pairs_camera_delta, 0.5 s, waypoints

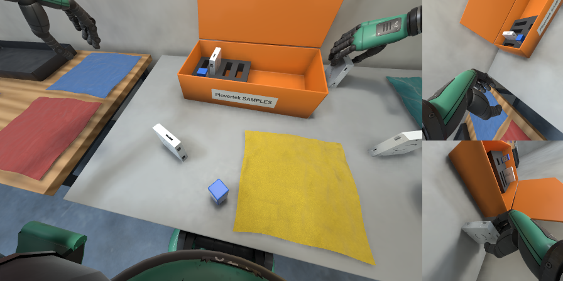R 437 -262 467, 13 6 99, -99 -11 13, 33, tips 15 23 124, 21 71 125, 4 72 125, -12 70 122, -27 73 109. L -300 -215 323, -15 38 92, -60 71 -38, 45, tips 14 -16 124, 21 -77 125, 4 -77 125, -12 -77 122, -28 -79 109. Base. Head 12 44. Camera 359, -6 -51 -86

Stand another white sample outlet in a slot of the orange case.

R: grip=-11 thumb thumb_x=+0 thumb_y=+9 thumb_z=-1 index index_x=+0 index_y=-5 index_z=+0 middle middle_x=+0 middle_y=-4 middle_z=+0 ring ring_x=+0 ring_y=-4 ring_z=+0 little little_x=+0 little_y=-4 little_z=+0 | L: position x=+0 y=+0 z=+0 grip=+1 thumb thumb_x=+0 thumb_y=+0 thumb_z=+0 index index_x=+0 index_y=+0 index_z=+0 middle middle_x=+0 middle_y=+1 middle_z=+0 ring ring_x=+0 ring_y=+1 ring_z=+0 little little_x=+0 little_y=+0 little_z=+0
